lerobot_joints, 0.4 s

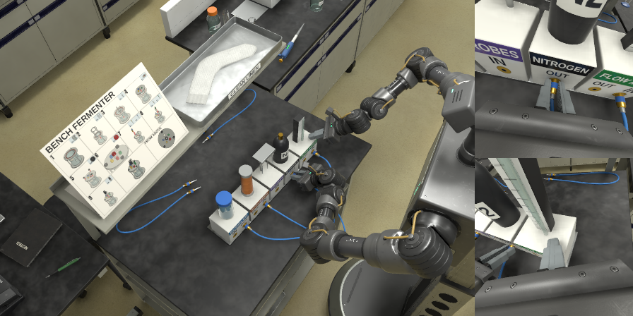R joints 48 53 -92 112 6 -46 -104, 550 -243 130, 76 23 -61, 28 -96 0, 0. L joints 45 1 -99 76 18 -65 -107, 550 -88 58, 76 -17 -62, -22 -98 0, 13. Torso joints 865. Base. Camera 194 841 1659, 31 -47 -83, -88 -47 -7
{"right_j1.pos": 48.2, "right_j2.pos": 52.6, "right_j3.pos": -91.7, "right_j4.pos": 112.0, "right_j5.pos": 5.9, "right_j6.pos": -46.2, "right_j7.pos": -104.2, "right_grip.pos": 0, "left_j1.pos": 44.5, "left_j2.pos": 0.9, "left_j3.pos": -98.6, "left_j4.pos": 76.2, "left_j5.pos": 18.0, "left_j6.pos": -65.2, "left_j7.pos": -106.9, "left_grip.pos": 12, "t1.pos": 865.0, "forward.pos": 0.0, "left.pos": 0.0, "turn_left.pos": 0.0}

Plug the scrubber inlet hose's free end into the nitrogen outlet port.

{"right_j1.pos": 48.4, "right_j2.pos": 51.9, "right_j3.pos": -92.0, "right_j4.pos": 110.1, "right_j5.pos": 2.5, "right_j6.pos": -45.5, "right_j7.pos": -101.9, "right_grip.pos": 0, "left_j1.pos": 44.5, "left_j2.pos": 0.8, "left_j3.pos": -98.3, "left_j4.pos": 75.9, "left_j5.pos": 17.6, "left_j6.pos": -65.0, "left_j7.pos": -106.9, "left_grip.pos": 28, "t1.pos": 863.9, "forward.pos": 0.3, "left.pos": 0.0, "turn_left.pos": 0.0}
